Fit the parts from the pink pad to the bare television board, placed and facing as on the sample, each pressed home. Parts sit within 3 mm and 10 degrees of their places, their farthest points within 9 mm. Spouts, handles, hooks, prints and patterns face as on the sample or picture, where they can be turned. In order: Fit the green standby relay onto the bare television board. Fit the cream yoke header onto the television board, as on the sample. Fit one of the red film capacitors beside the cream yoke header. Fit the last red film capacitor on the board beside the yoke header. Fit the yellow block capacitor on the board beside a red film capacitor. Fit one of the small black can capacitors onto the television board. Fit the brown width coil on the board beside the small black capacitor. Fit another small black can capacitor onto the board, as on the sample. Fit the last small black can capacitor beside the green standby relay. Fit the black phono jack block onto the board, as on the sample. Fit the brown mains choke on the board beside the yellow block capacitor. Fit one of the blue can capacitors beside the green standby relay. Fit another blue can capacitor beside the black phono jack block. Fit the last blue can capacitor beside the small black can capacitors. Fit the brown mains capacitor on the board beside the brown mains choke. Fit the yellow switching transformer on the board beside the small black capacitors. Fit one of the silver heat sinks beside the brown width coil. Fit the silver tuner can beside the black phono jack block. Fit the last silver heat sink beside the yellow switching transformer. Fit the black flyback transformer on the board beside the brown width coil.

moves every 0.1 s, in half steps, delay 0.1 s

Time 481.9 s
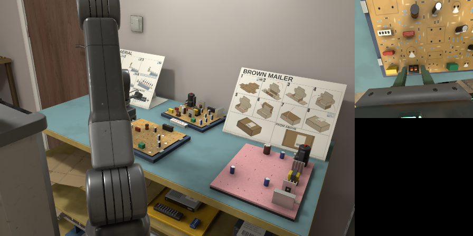C524 R451630501500600500580500440036e454509432

R505430497
R522418494
R550420490
R578440487500500500492
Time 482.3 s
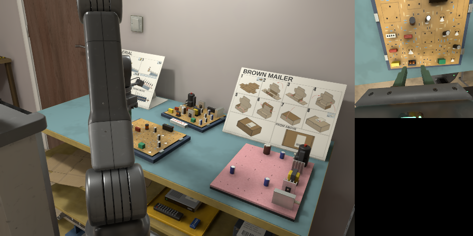C524 R456615500500600500580500440036e458503424

R598468482
R609490481
R613498480
R615500479
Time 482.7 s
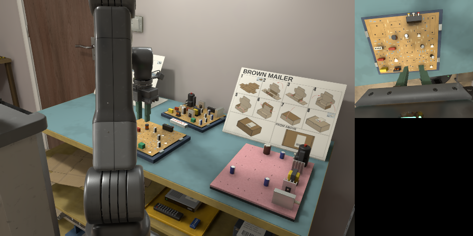C524 R475611497499600500580501440028e465501420

R615500479499498498500
R613500480
R612500479
R612498479500498500500
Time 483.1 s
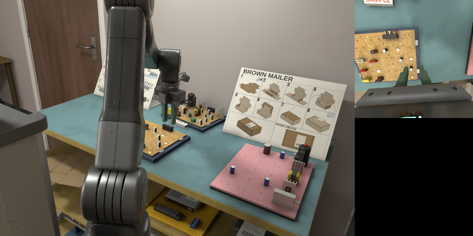C524 R499611493500600500581500441028e475500420

R613498480
R613500480502498499500
R612500479501498497500
R612498479499496498500
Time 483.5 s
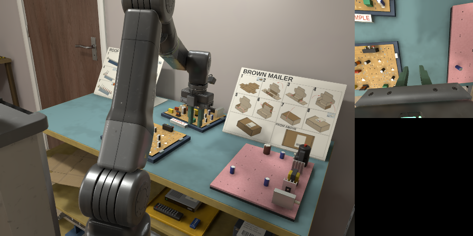C524 R527611488499600500582501442028e487502421

R613498480
R613498480
R611498480502498499500
R611498480
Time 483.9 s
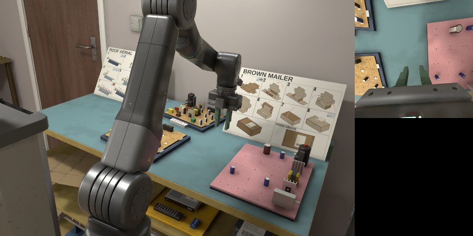C524 R548611485499600500583500444028e496505423

R611500480499498498500
R613500480499498498500
R613500480
R611502480
